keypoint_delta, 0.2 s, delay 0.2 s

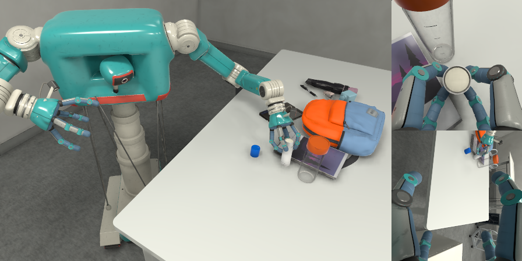R -300 428 564, 82 55 17, 38 -31 -87, 121, tips 0 -67 124, 67 0 124, 0 67 124, -67 0 124. L 319 608 675, 23 68 -70, -53 -52 -67, 33, tips 0 23 122, 23 0 122, 0 -23 123, -23 0 123. Camera 678, 0 62 79, 100 0 0

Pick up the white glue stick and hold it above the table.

R509511497520475482492503526t500512500i482500500m500482500r518500500 L493466502505511511488496491t500492496i486500494m500515494r515500494
